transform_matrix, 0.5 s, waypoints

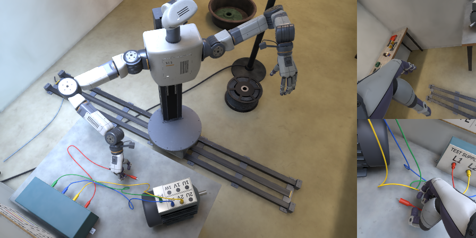R 544 -374 36, 17 31 -93, 82 -57 -4, 14, tips 17 26 106, 17 66 108, 6 44 74, -10 40 66, -21 39 60. L 429 401 388, 0 0 -100, -100 0 0, 96, tips 15 12 123, 21 -106 124, 4 -106 125, -13 -107 122, -28 -104 102. Base. Camera 1047 -225 1289, -51 13 -85, 25 97 -1
right matrix: 0.544 0.821 0.175 0.544 0.760 -0.570 0.313 -0.374 0.357 -0.037 -0.934 0.036; gripper: 0.014; thumb: 0.017 0.026 0.106; index: 0.017 0.066 0.108; middle: 0.006 0.044 0.074; ring: -0.010 0.040 0.066; little: -0.021 0.039 0.060
left matrix: 0.000 -1.000 0.000 0.429 -1.000 0.000 0.000 0.401 0.000 0.000 -1.000 0.388; gripper: 0.096; thumb: 0.015 0.012 0.123; index: 0.021 -0.106 0.124; middle: 0.004 -0.106 0.125; ring: -0.013 -0.107 0.122; little: -0.028 -0.104 0.102
base: 0.000 0.000 0.000

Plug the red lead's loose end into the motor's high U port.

right matrix: 0.533 0.821 0.202 0.547 0.766 -0.570 0.295 -0.376 0.358 -0.002 -0.934 0.029; gripper: 0.010; thumb: 0.017 0.029 0.106; index: 0.017 0.065 0.108; ring: -0.010 0.041 0.066; little: -0.022 0.039 0.060
left matrix: 0.000 -1.000 0.000 0.429 -1.000 0.000 0.000 0.401 0.000 0.000 -1.000 0.387
